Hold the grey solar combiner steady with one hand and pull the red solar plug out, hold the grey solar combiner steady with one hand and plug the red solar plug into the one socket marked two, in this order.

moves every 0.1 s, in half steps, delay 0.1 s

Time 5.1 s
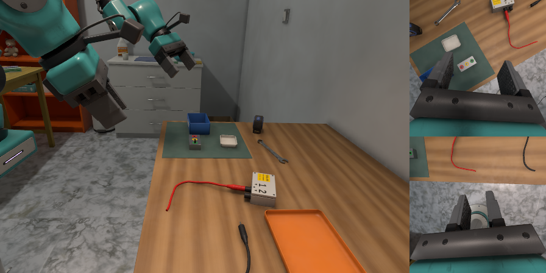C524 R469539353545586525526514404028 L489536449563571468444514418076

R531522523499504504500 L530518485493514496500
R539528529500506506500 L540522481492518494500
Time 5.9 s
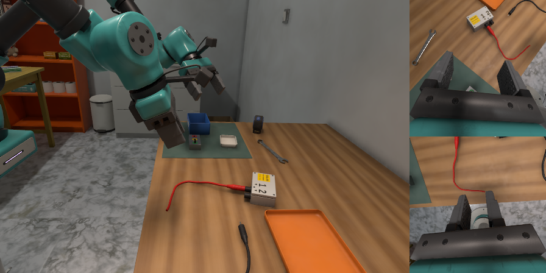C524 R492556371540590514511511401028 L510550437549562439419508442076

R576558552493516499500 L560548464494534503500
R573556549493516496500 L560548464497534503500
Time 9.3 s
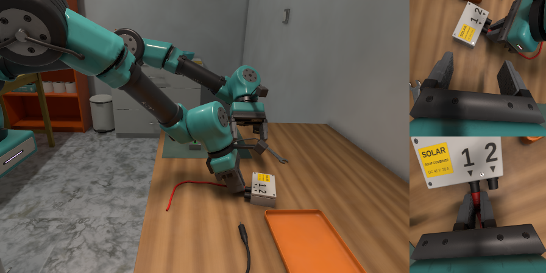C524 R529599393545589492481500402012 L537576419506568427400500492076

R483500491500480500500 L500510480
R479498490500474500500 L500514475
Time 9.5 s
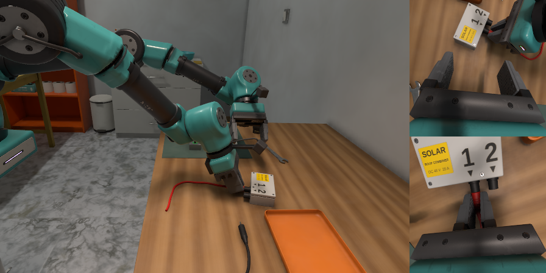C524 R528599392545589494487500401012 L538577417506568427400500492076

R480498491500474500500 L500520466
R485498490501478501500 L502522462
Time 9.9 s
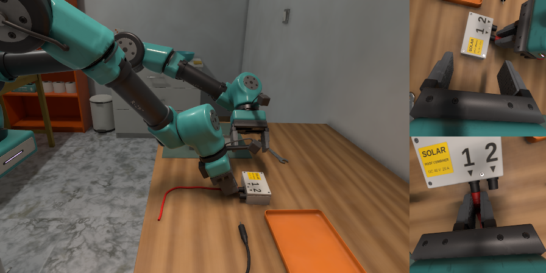C524 R524599390545589502505500400012 L538581409506568427400500492076

R497500500500494500500 L500516475
L500510483
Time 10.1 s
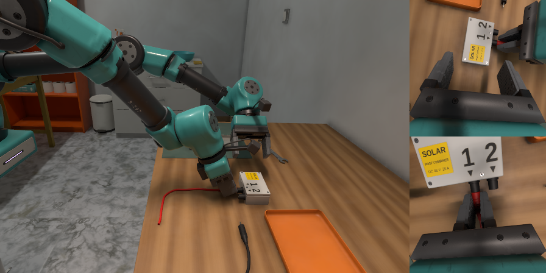C524 R523599390545589503507500400012 L538583406506568427400500492076

hold
hold
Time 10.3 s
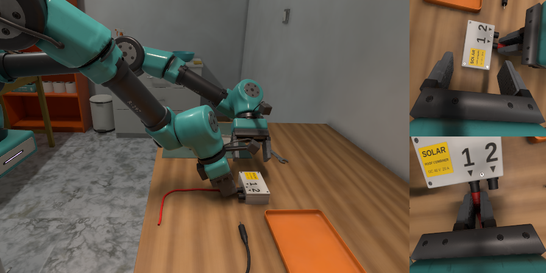C524 R523599390545589504508500400012 L538584405506568427400500492076

hold
hold
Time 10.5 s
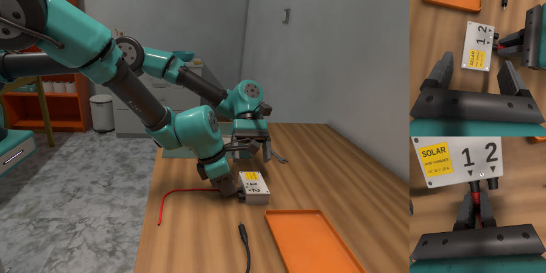C524 R523599390545589504508500400012 L538584404506568427400500492076

L500508494
L500516489
L500526480
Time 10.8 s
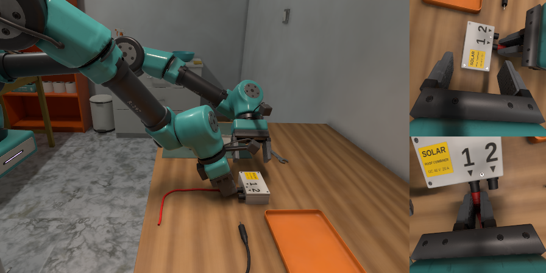C524 R523599390545589504508500400012 L538585404506568427400500492076

L502530473
L502536470
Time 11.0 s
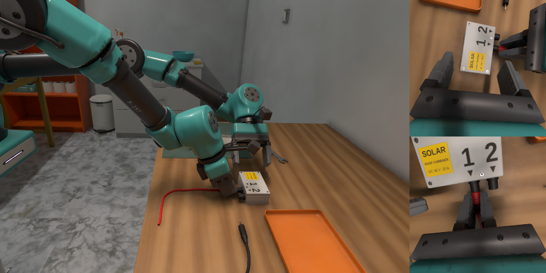C524 R523599390545589504508500400012 L538588401506568427400500492076

L502536470500502500500
L502530476
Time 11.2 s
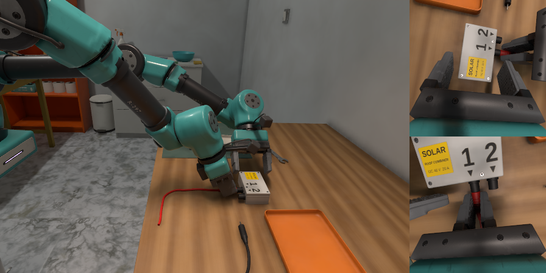C524 R523599390545589504508500400012 L538592398506568427400500492076

L502524482
L502516487
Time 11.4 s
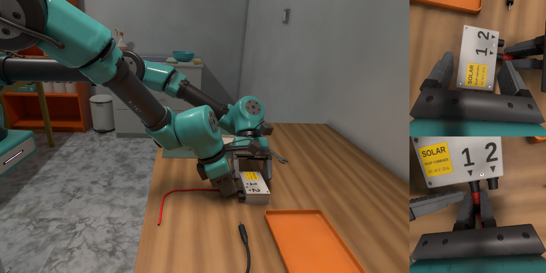C524 R523599390545589504508500400012 L538595395505568427400500493076

L500510492
hold
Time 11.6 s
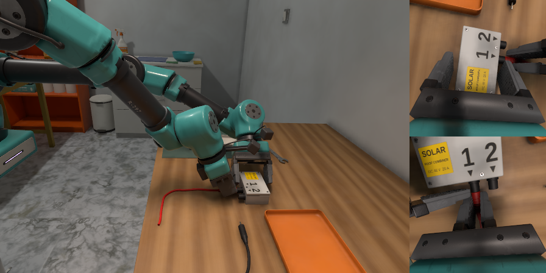C524 R523599390545589504508500400012 L539596394505568427400500493076

L499506496
hold
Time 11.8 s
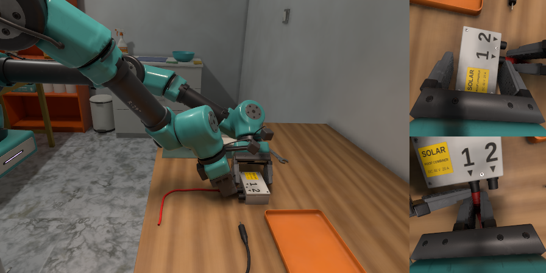C524 R523599390545589504508500400012 L538596394505568427400500493076

hold
L500504497500500500460
L500504497500500500460
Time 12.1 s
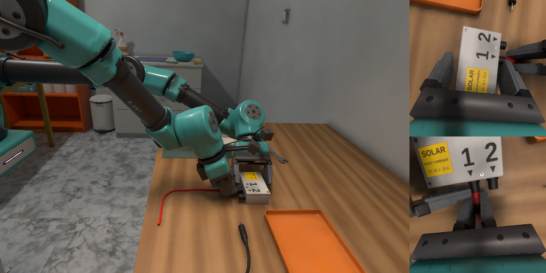C524 R523599390545589504508500400012 L538597394505568427400500493075

L500502497500500500460
L500500500501498499460
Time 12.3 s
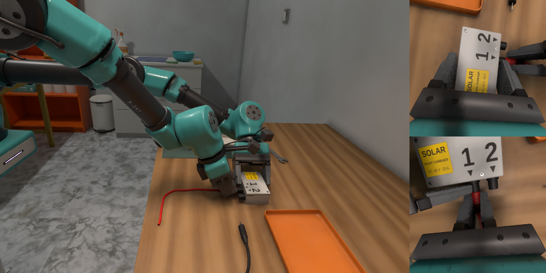C524 R523599390545589504508500400012 L538597394505568427400499493061

L500500500500500500490
L500500500500500500490
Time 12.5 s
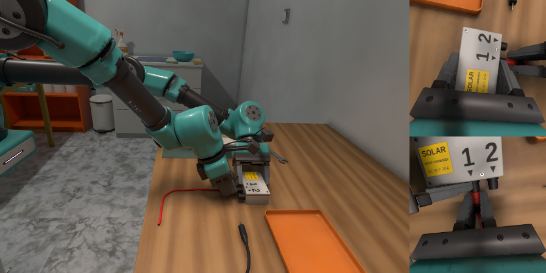C524 R523599390545589504508500400012 L538597394505568427400500493060

L500500500500500500490
L500500500
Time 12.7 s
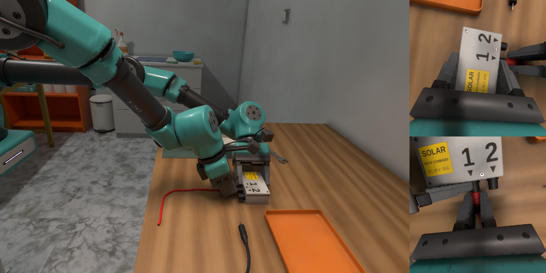C524 R523599390545589504508500400012 L538597394505568427400500493060

hold
hold
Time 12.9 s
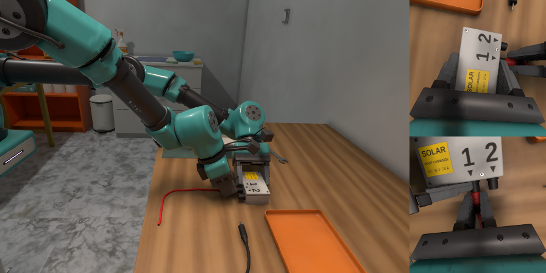C524 R523599390545589504508500400012 L539597394505568427400500493060

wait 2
R493500501 L499502501
R486500500 L499502501500498497500
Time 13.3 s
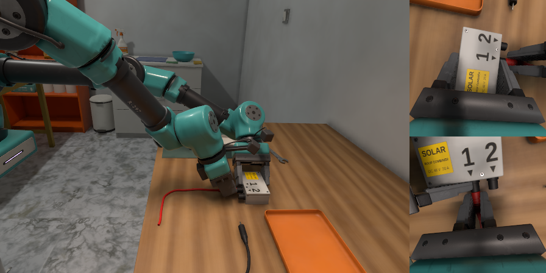C524 R523599390545589504508500400012 L538597394505568427400500493060

R483498500
R482498498500500503500 L507504501500494497500
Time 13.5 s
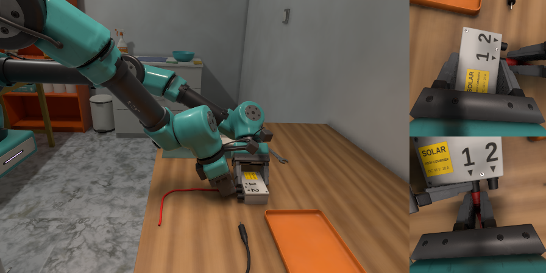C524 R522599390545589504508500400012 L537597393505568427400500493060

R483498500 L511504503
R480500500 L513504504501494496500
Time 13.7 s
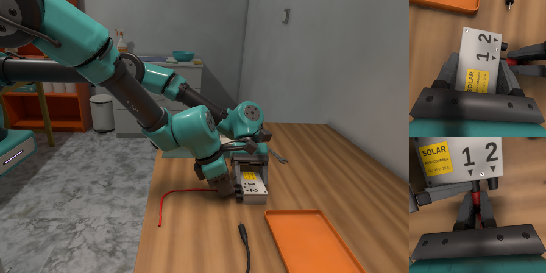C524 R522599390545589504508500400012 L537597393505568427400499493060

R480498500
R480498500
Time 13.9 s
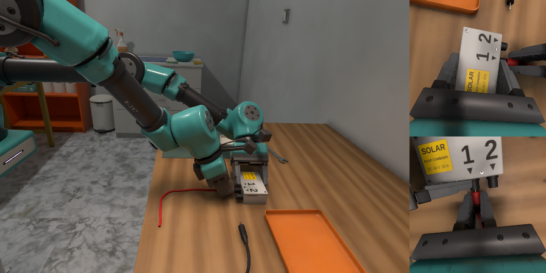C524 R521599390545589504508500400012 L537597393505568427400500493060

R484498498
R492500500
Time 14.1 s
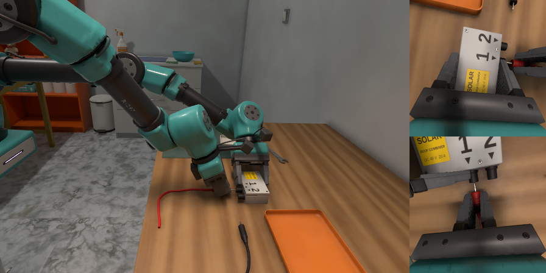C524 R519599390545589504508500400012 L538597394507568427400500491060

hold
hold
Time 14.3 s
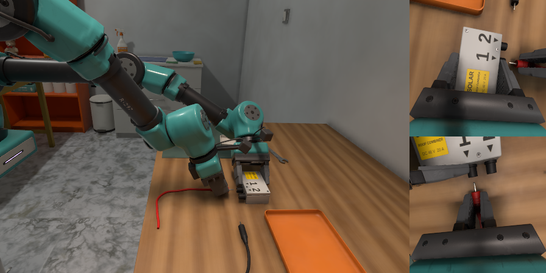C524 R518599390544590504508500400012 L539597394507568427400501491060

hold
R499500496 L499504499
R497500491 L499502499500502500500
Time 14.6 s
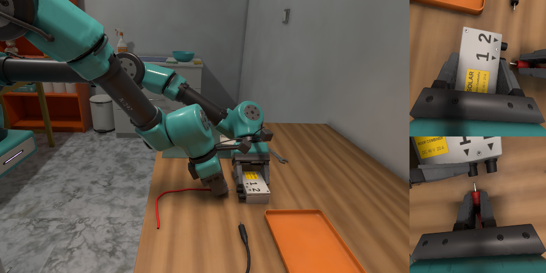C524 R518599390544590504508500400012 L539597394507568427400501491060

R496500484500500497500 L496502499
R497500477 L496500499500504500500
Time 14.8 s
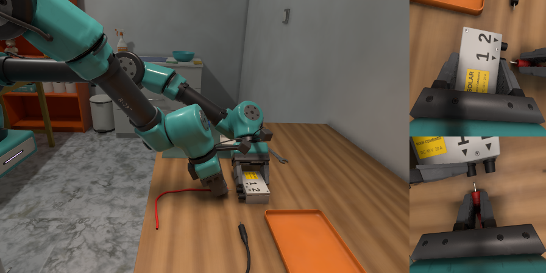C524 R518599389544590504508500400012 L538597394507568427400501491060

R500500475 L497500500
R502500479
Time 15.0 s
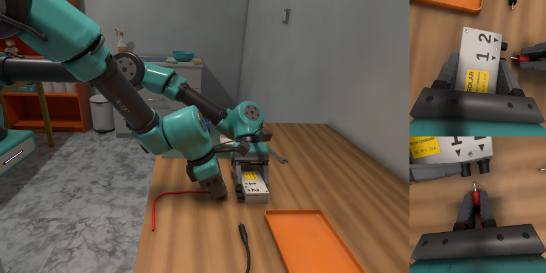C524 R517599386545589504508500400012 L538597394506568427400500493060

R504500484
R506500492 L500500500500500500500
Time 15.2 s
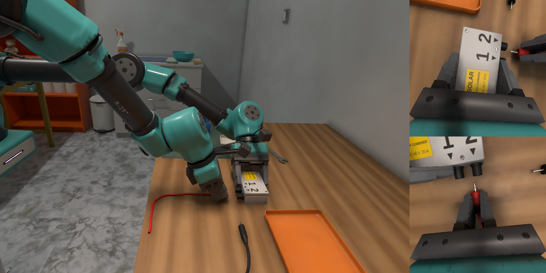C524 R518599384545589504508500400012 L538597394506568427400500493060

hold
R503500500
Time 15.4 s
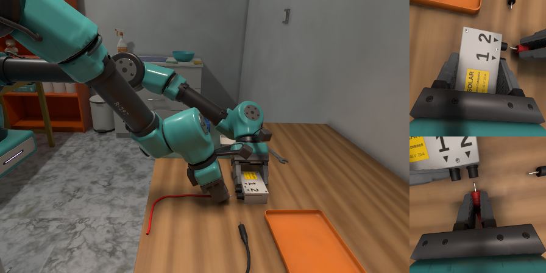C524 R518599383545589504508500400012 L538597394506568427400500493060

hold
hold
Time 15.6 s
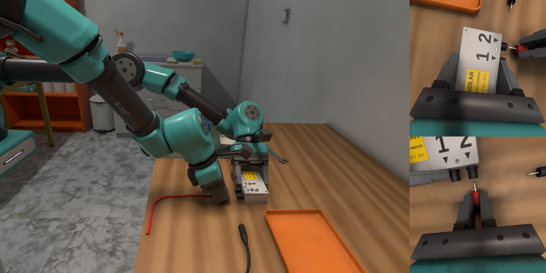C524 R518599383545589504508500400012 L538597394506568427400500493060

hold
R506500500
R508500500
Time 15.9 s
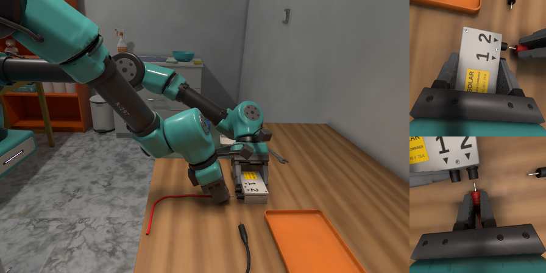C524 R518599383545589504508500400012 L538597394506568427400500493060

R508500500
R507498501 L500500500500502500500
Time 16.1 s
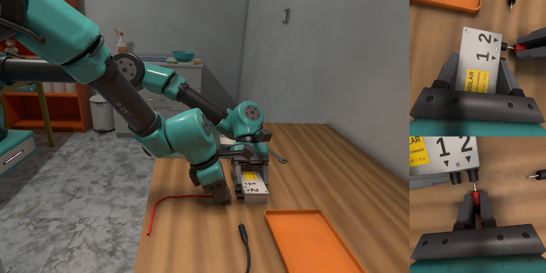C524 R519599383545589504508500400012 L538597394506568427400500493060

R507498501 L497502500
R508498500500502500500 L494502500500504503500
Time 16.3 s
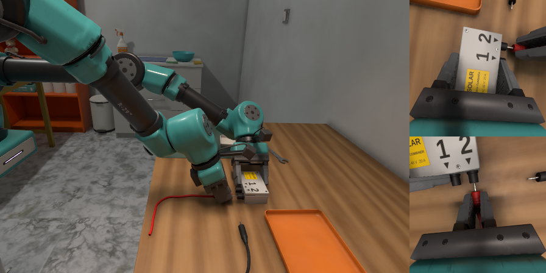C524 R520599383545589504508500400012 L538597394506568427400500493060

R510498499 L493502499500506503500
R511498497 L490502498
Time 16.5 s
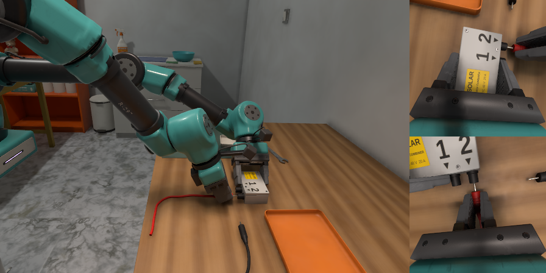C524 R520599383544590503508500400012 L538597394506568427400500492060

R510500499500500497500 L490502498500506503500
R513500502 L489502500500508503500
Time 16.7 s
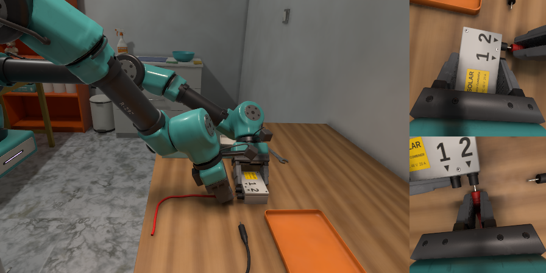C524 R521599383544590504508500400012 L538597394505568427400500493060

R516500502 L489504500500510503500
R516498502 L487504498
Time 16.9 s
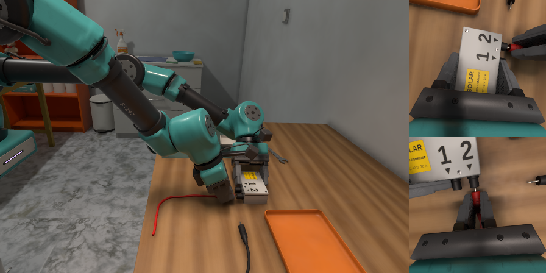C524 R521599383545589504508500400012 L538597394505568427400500493060

R520498500 L484504498500512503500
R523500500 L483504497500514506500
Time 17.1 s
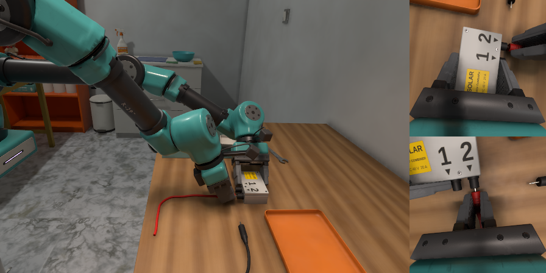C524 R522599383544590504508500400012 L538597394505568427400500493060

R524500499 L480506497
R527500499500500494500 L476506496500514506500
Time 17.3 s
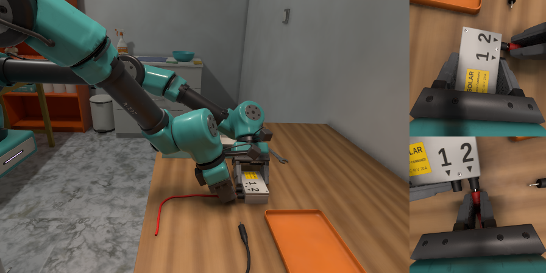C524 R523599384544590503508500400012 L538597394504568427400500494060

hold
R521498499 L477506494500516506500
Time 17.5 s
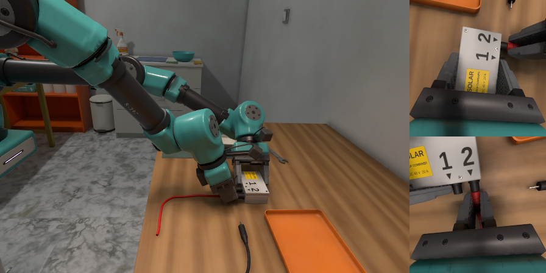C524 R523599384545589504508500400012 L538597394505568427400500493060

hold
R521498499
